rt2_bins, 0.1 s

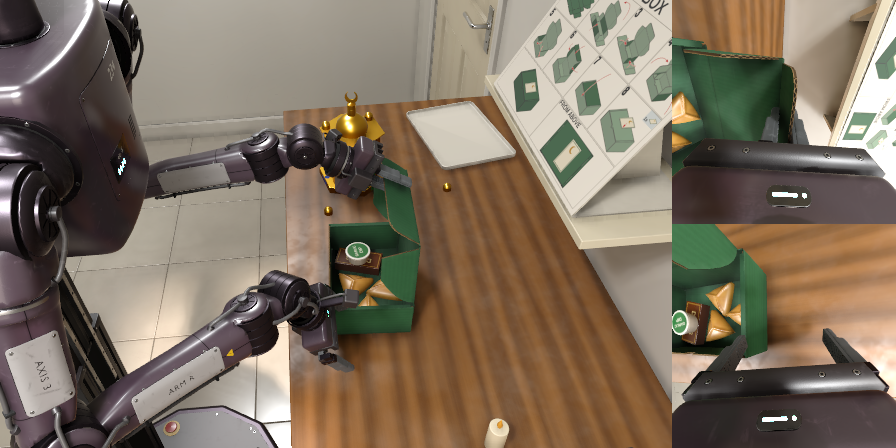R 424 -38 937, 45 22 -87, 1 -97 -24, 110. L 562 178 1107, 88 -5 -48, 48 -3 88, 13. Base. Camera 393 -677 1796, 3 74 -67, 100 -7 -4

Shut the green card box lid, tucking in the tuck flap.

0 128 128 128 128 128 128 0 130 128 127 127 115 128 230 128 128 128
